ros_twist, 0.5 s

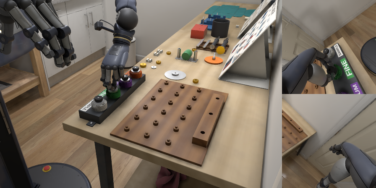R 439 -277 332, 0 0 -100, 100 0 0, 96, tips 15 -12 123, 21 106 124, 4 106 125, -13 107 122, -28 104 102. L 409 84 77, 0 0 -100, 11 99 0, 17, tips 15 -30 124, 24 -61 125, 6 -63 125, -10 -43 56, -22 -42 51. Base. Camera 703 -587 472, -24 83 -51, 96 27 -1

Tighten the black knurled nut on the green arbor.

right_twist: {linear: {x: 0.000, y: 0.000, z: 0.000}, angular: {x: 0.00, y: 0.00, z: 0.00}}
right_gripper: {position: 0.096}
right_thumb: {thumb_x: 0.000, thumb_y: 0.000, thumb_z: 0.000}
right_index: {index_x: 0.000, index_y: 0.000, index_z: 0.000}
right_middle: {middle_x: 0.000, middle_y: 0.000, middle_z: 0.000}
right_ring: {ring_x: 0.000, ring_y: 0.000, ring_z: 0.000}
right_little: {little_x: 0.000, little_y: 0.000, little_z: 0.000}
left_twist: {linear: {x: 0.000, y: 0.000, z: 0.000}, angular: {x: 0.00, y: 0.00, z: -1.87}}
left_gripper: {position: 0.002}
left_thumb: {thumb_x: -0.001, thumb_y: 0.003, thumb_z: 0.002}
left_index: {index_x: 0.000, index_y: 0.001, index_z: 0.001}
left_middle: {middle_x: 0.001, middle_y: 0.000, middle_z: 0.001}
left_ring: {ring_x: 0.000, ring_y: 0.000, ring_z: 0.000}
left_little: {little_x: 0.000, little_y: 0.000, little_z: 0.000}
cmd_vel: {linear: {x: 0.000, y: 0.000}, angular: {z: 0.000}}
